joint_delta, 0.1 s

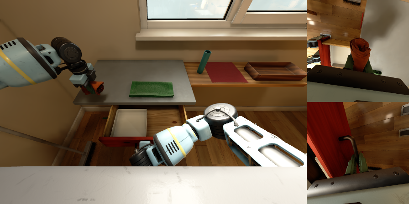R joints 88 1 -116 108 35 -89 30, 325 35 46, 41 -2 -91, -91 -1 -41, 10. L joints 112 49 -90 89 87 -87 -53, 563 306 264, 4 0 -100, 100 -5 4, 20. Torso joints 429. Base. Head 0 52. Camera 178 -1 654, 62 0 -79, 0 -100 0

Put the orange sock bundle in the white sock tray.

R463489499545502466537490 L495545508580509487550491 B500500500 E500500
